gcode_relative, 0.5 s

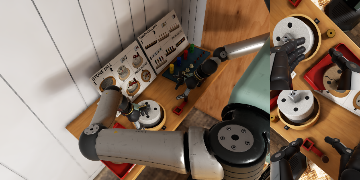R 466 -178 141, 50 39 -77, 64 -76 3, 52, tips 0 -38 145, 23 103 129, 0 31 147, -23 100 131. L 513 84 138, -15 -37 -92, -63 75 -20, 56, tips 0 43 145, 23 -32 147, 0 -31 147, -23 -32 147. Base. Camera 72 479 1038, 50 -44 -74, -75 -65 -13

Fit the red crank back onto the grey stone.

T1 G91 G1 X-35.3 Y-30.7 Z1.2 A1.0 B0.1 C-19.4 S49.2
T1 M100 (thumb) 0.0 0.8 0.3
T1 M100 (index) 0.0 2.1 -2.0
T1 M100 (middle) 0.0 10.3 1.3
T1 M100 (ring) 0.0 1.1 -0.7
T2 G91 G1 X-19.4 Y-1.0 Z-1.4 A6.2 B-5.2 C-19.1 S46.0
T2 M100 (thumb) 0.0 -4.5 0.0
T2 M100 (index) 0.0 1.0 -0.9
T2 M100 (middle) 0.0 0.6 -0.9
T2 M100 (ring) 0.0 1.7 0.1
